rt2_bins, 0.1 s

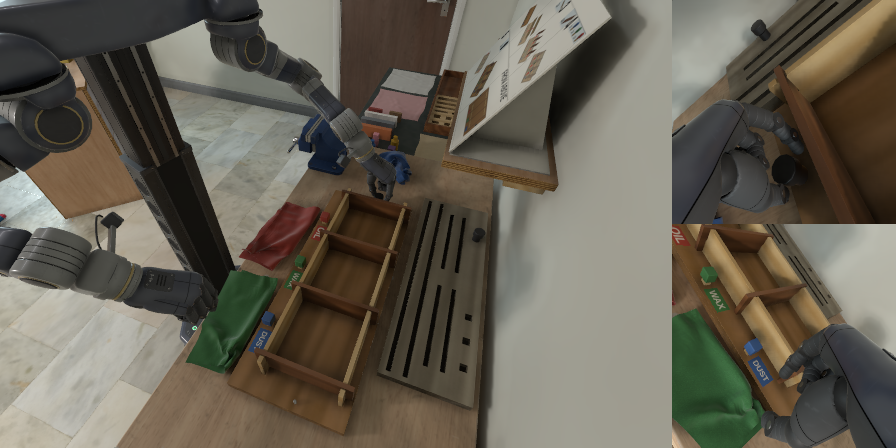R 394 -233 162, 4 4 -100, 67 74 5, 22, tips 15 21 124, 15 73 126, 6 43 74, -10 41 66, -22 39 59. L 435 342 51, 1 0 -100, -95 -31 -1, 9, tips -2 -30 124, 32 -64 125, 7 -44 69, -9 -41 62, -22 -41 56. Base. Camera 774 -312 720, -41 54 -74, 79 62 1

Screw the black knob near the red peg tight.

0 128 128 128 128 128 128 194 128 128 128 128 128 128 128 128 128 128 128 128 128 128 128 128 128 128 128 128 128 202 133 129 128 123 127 128 128 128 128 128 128 128 128 128 128 128 128 128
